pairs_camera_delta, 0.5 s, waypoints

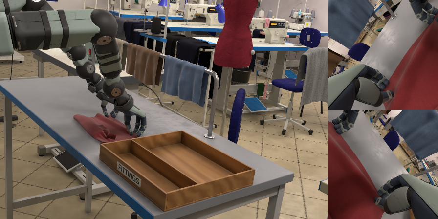R -108 80 1464, -9 95 31, 77 -13 62, 3, tips 13 34 103, 17 48 105, 3 51 105, -11 46 102. L -207 22 1618, -8 95 28, -91 4 -41, 14, tips 12 -27 104, 18 -54 105, 4 -53 105, -11 -54 102. Base. Camera 1354, 9 -95 -30

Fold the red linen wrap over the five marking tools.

R: position x=+0 y=+1 z=+1 grip=-3 thumb thumb_x=+0 thumb_y=+4 thumb_z=-1 index index_x=+0 index_y=-2 index_z=-1 middle middle_x=+0 middle_y=-2 middle_z=-1 ring ring_x=+0 ring_y=-1 ring_z=-1 | L: position x=-6 y=-6 z=-5 rotation rx=-0.1 ry=-0.2 rz=+0.7 grip=+13 thumb thumb_x=+1 thumb_y=+8 thumb_z=+0 index index_x=+0 index_y=-5 index_z=+0 middle middle_x=-1 middle_y=-5 middle_z=+1 ring ring_x=+0 ring_y=-5 ring_z=+0 | base forward=+0 left=+0 turn_left=+0.0
